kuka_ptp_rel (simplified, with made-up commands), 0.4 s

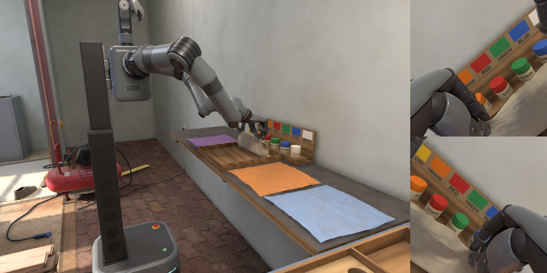R joints 52 90 -95 102 -30 -20 130, 585 -362 916, 32 0 -95, 95 6 32, 0, tips 19 41 122, 24 56 123, 6 48 125, -14 43 56. L joints 86 7 -109 78 27 -67 118, 590 -186 916, 32 -1 -95, -94 7 -32, 0, tips 17 -32 123, 23 -47 124, 6 -45 123, -14 -43 56. Torso joints 711. Base. Camera -104 -1340 1218, 37 90 -25, 92 -39 -1

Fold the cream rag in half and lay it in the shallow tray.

R: PTP_REL {A1 -3.51, A2 0.30, A3 0.06, A4 0.37, A5 -10.31, A6 -2.93, A7 8.85}
L: PTP_REL {A1 -1.82, A2 -1.19, A3 -1.93, A4 1.50, A5 -3.20, A6 -2.91, A7 3.48}
SET_torso({t1 -0.9})
